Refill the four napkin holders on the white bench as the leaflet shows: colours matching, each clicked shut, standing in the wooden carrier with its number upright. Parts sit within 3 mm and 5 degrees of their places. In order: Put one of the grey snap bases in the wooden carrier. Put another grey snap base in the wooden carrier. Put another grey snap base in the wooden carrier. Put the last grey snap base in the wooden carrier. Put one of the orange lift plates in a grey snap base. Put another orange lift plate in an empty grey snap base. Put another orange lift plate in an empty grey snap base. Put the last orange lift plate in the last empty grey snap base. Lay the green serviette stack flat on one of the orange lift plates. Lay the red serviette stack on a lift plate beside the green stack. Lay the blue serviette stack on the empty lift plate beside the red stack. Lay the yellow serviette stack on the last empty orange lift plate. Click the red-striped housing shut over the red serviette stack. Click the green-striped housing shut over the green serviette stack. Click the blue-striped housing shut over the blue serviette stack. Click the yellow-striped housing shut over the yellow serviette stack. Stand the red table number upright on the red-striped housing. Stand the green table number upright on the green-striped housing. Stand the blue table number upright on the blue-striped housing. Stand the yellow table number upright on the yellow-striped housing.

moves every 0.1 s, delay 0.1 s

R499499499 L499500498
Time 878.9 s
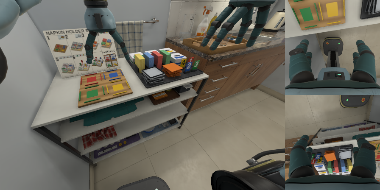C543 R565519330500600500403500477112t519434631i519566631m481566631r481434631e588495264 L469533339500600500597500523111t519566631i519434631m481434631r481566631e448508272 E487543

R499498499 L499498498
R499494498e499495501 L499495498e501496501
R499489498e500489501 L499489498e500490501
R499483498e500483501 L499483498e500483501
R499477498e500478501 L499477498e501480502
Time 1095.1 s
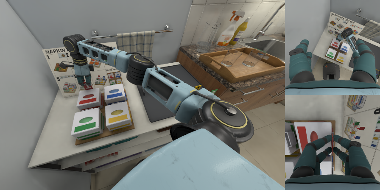C548 R417594356478597495471498596000t518493631i519508631m481507631r481492631e498550326 L429473300463577552578494563111t519566631i519434631m481434631r481566631e446487220 E459549

hold
Rt500506498i500491496m500489495r500510496
R501498498t500502500i500497499m500497499r500503499
R501497498t500499500i500501500m500501500r500499500
R501495499t500497500i500503500m500503500r500497500
R504485499t500494499i500505499m500505499r500495499
R509475499t500489499i500510499m500510499r500490499
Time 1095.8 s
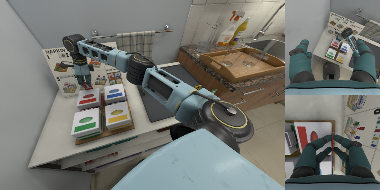C548 R417593356478597495471498596004t518491631i519511631m481510631r481490631e498550326 L429473300463577552578494563111t519566631i519434631m481434631r481566631e446487220 E459549

R526468498t500492500i500507500m500508500r500492500
R544467498r500495500e545494530
R560472498499500500500
R567478498
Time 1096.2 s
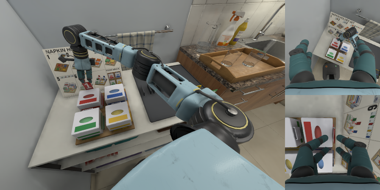C548 R427582356477597496472497596020t519482631i519518631m481518631r481482631e512548335 L429473300464577552578494563111t519566631i519434631m481434631r481566631e446487219 E459549

R570484497
R570488497
R570490497
R570491497
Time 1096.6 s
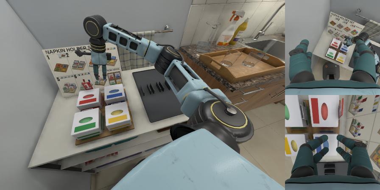C549 R450577355476597496472497596021t519482631i519518631m481518631r481482631e535550341 L429473300463577552578494563111t519566631i519434631m481434631r481566631e446487219 E459549

R570492497
R570494497
R570495497
R570496497
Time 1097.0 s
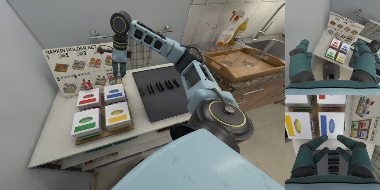C549 R474574355476597496472497596021t519482631i519518631m481518631r481482631e558552339 L429473300463577552578494563111t519566631i519434631m481434631r481566631e446487219 E459549

R570497497498500498500
R570498497
R570498497
R571498497
